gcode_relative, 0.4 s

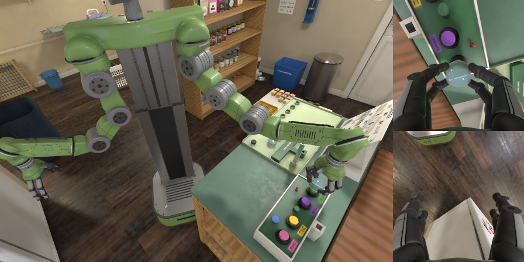R 189 -584 106, 0 0 -100, 100 -10 0, 126, tips 18 -74 147, 18 74 147, -18 74 147, -18 -74 147. L 539 566 153, -1 0 -100, -99 -17 1, 34, tips 19 25 146, 18 -25 146, -18 -25 146, -18 26 146. Base. Camera 828 55 853, -72 11 -69, 22 97 -8

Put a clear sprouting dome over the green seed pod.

T2 G91 G1 X0.0 Y-0.2 Z-8.5 A0.0 B0.0 C0.0 S19.5
